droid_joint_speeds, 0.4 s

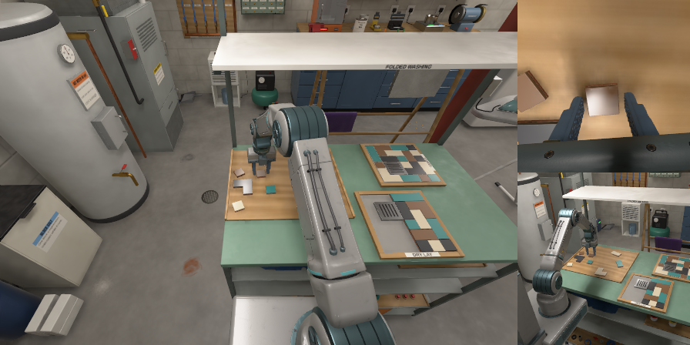R joints -13 55 2 74 -2 51 7, 669 152 30, 0 0 -100, 14 -99 0, 48. Torso joints 545. Base. Camera 4 152 717, 69 1 -72, 2 -100 0

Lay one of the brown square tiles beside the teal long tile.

[0.00, 0.01, 0.00, 0.00, 0.00, -0.01, 0.00, 0.56, 0.000, 0.000, 0.000, 0.000]
